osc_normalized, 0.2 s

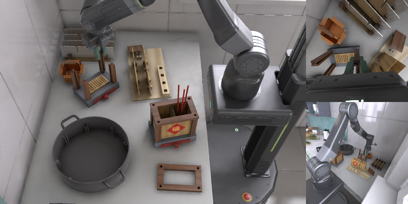R 608 -91 937, 1 0 -100, -72 -70 0, 17. Camera 393 872 1893, 0 -61 -79, -100 -2 1

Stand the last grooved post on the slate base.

[-0.003, 0.000, -0.075, 0.000, 0.000, 0.000, 0.99]
